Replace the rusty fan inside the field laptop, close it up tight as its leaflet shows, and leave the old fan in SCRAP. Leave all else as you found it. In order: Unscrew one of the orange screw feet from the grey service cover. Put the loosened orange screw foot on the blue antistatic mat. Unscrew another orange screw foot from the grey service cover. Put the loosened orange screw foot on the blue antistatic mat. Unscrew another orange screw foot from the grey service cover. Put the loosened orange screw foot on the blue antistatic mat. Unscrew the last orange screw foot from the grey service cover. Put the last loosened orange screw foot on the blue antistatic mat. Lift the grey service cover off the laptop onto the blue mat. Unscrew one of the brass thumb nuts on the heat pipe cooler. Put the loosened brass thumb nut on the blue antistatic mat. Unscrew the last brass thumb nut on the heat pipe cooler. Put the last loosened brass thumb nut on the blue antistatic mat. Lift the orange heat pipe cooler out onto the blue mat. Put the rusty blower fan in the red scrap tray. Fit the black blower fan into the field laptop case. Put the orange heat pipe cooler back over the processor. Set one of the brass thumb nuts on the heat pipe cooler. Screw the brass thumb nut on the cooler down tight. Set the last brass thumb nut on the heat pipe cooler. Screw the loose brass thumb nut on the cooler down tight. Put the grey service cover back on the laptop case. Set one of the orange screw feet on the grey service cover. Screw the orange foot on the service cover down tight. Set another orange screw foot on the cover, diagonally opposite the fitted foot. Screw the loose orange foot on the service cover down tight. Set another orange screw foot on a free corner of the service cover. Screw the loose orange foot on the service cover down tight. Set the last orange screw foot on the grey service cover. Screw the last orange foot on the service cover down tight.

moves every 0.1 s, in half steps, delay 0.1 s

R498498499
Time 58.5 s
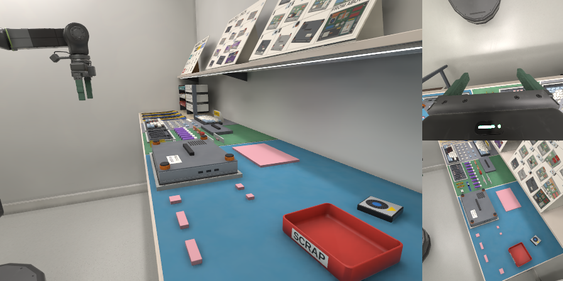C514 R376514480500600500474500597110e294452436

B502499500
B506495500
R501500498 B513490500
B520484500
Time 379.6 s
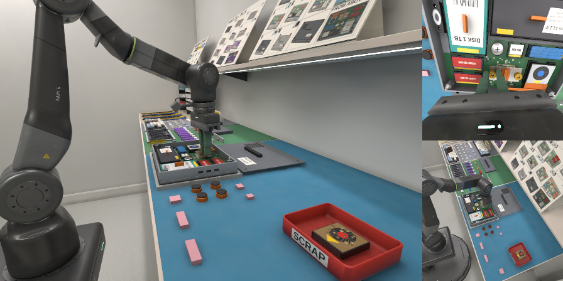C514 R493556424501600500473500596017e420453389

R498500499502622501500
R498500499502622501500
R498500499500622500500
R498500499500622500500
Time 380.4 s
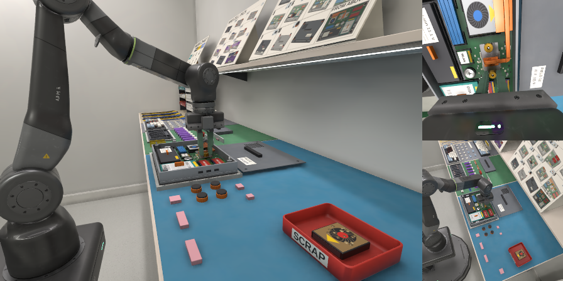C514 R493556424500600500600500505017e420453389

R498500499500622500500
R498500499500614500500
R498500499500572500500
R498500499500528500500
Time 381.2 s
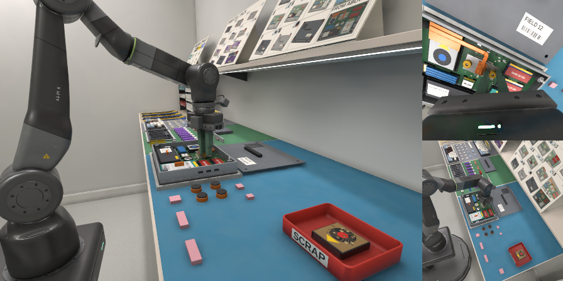C514 R493556424500600500576500435017e420453389

R498500499500440500500
R501500498500402500500
R501498498500382500500
R498498499500378500500
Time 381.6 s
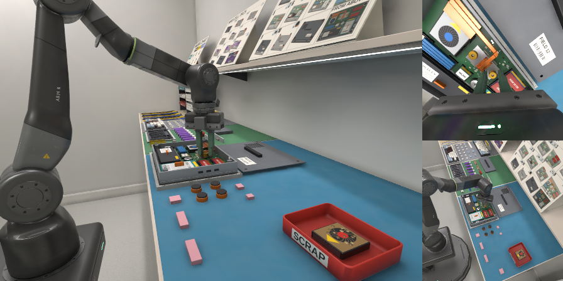C514 R494556424500600500600500491023e420453389

R498498499500378500500
R498498499502378501500
R501498498502378501500
R501498498500378500500
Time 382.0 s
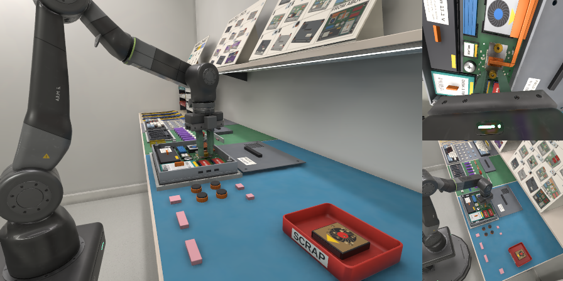C514 R493556424500600500569500572023e420453389

R498498499500378500500
R498498499500378500500
R498498499500378500500
R500500500500378500500
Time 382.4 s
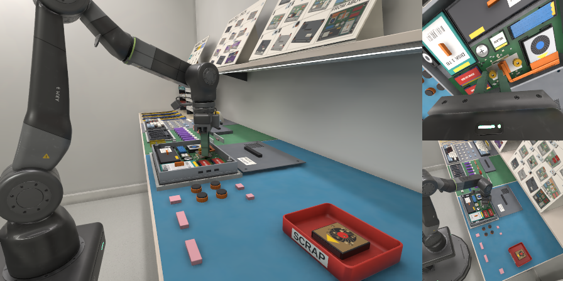C514 R493556424500600500487500599023e420453389

R500500500500378500500
R499498497500378500500
R499498497500378500500
R498498499500378500500
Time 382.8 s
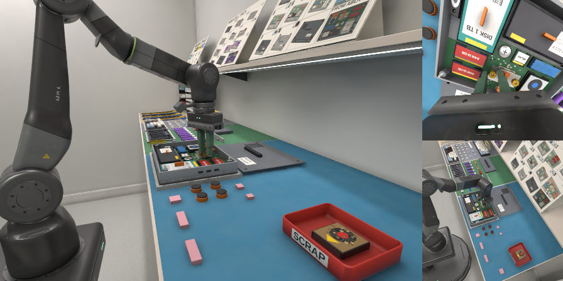C514 R493556424500600500414500552023e420453389

R500500500500378500500
R498500499501378498500
R498500499501378498500
R498498499500378500500
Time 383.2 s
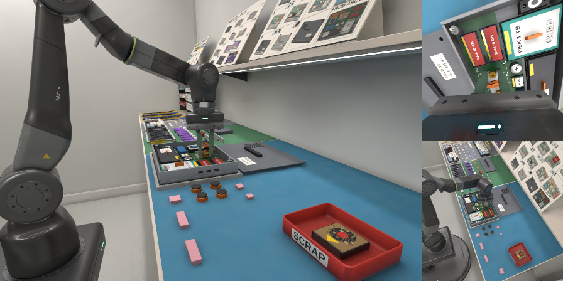C514 R493556424501600500406501466023e420453389

R501498498500378500500
R501498498500378500500
R498498499500378500500
R498500499500386500500
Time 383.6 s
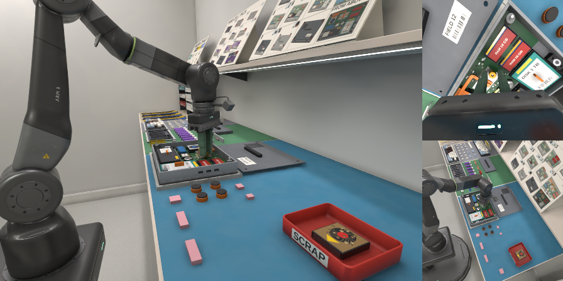C514 R493556424500600500468500405023e420453389

R498500499500428500500
hold
R498498499500496500500
hold
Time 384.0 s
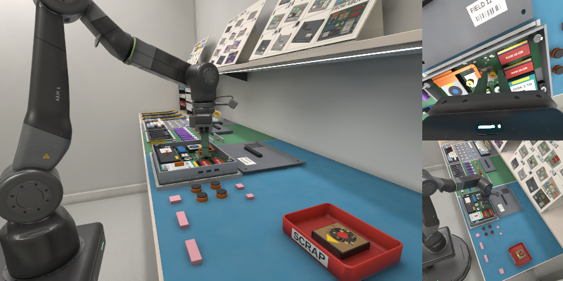C514 R493556424500600500500500400023e420453389

hold
R501500498501508498486
R501500498501520498500
R498498499500558500500
R498498499500598500500
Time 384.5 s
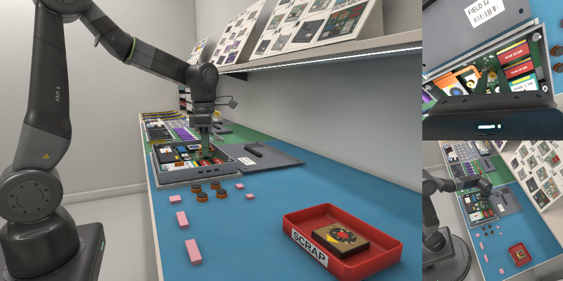C514 R494556424501600500488500401018e420453389

R498498499500618500500
R498498499500622500500
R498498499502622501500
R498498499502622501500
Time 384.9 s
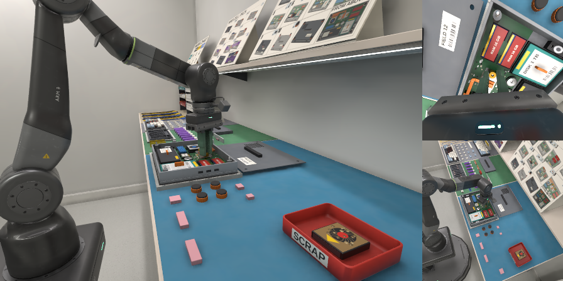C514 R494556424500600500418500443017e420453389

R498498499500622500500
R498498499500622500500
R498498499500622500500
R500498500500622500500
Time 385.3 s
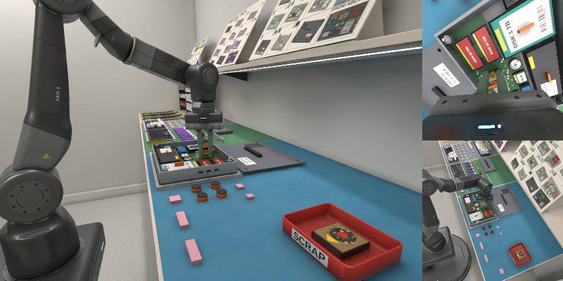C514 R493556424500600500404500529017e420453389

R500498500500622500500
R500498500500622500500
R500498500501622498500
R500498500501622498500
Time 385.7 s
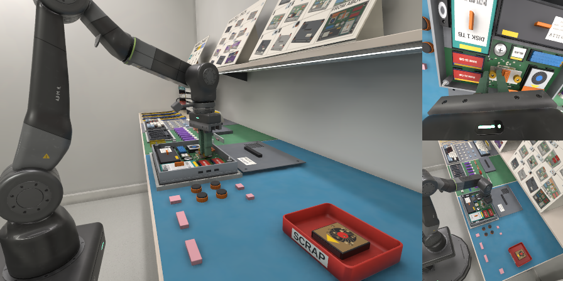C514 R493556424500600500463500593017e420453389

R498498499502622501500
R498498499502624501500
R498498499500624500500
R498498499500624500500
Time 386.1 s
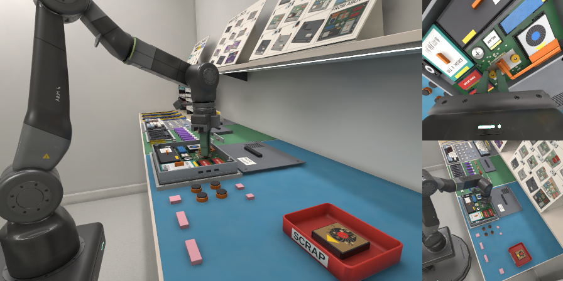C514 R494556424500600500549500587017e420453389

R498498499500622500500
R501498498501624498500
R499498497500624500500
R498498499500624500500
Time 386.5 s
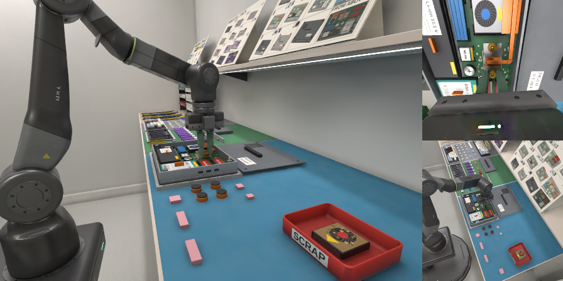C514 R493556424500600500599500517017e420453389

R498500499500624500500
R500500500501616498500
R499500497500574500500
R499498497500528500500
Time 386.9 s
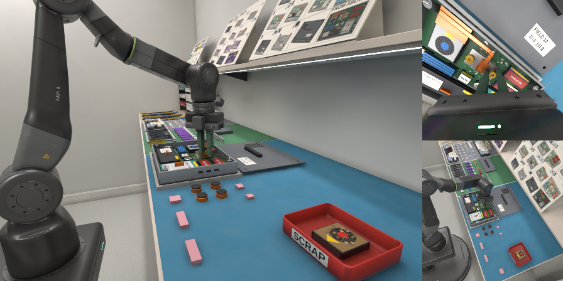C514 R494556424500600500578500438017e420453389

hold
hold
R498498499500500500510
R498498499500500500507
